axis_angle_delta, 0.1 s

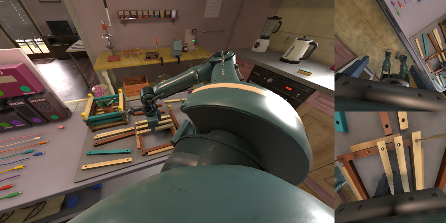R 328 -346 44, 0 1 -100, 75 -66 0, 15. L 385 161 405, 0 0 -100, 0 -100 0, 110. Base. Head -59 43. Camera 72 -71 513, 38 -63 -68, -86 -52 0

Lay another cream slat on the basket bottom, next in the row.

right position: 0.0 0.0 0.0; gripper: 2.5
